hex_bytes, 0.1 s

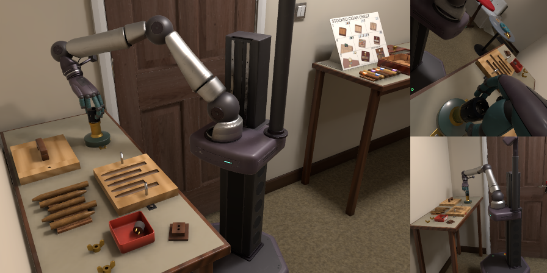R -410 555 1244, -1 100 -1, 77 0 -64, 50, tips 15 14 124, 24 79 125, 6 79 125, -10 40 66, -21 39 59. Base. Camera 674, 0 47 88, 100 1 0

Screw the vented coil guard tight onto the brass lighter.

8058007FE8008008008038008198007FF7E58008017E6800800800800800800800800800800
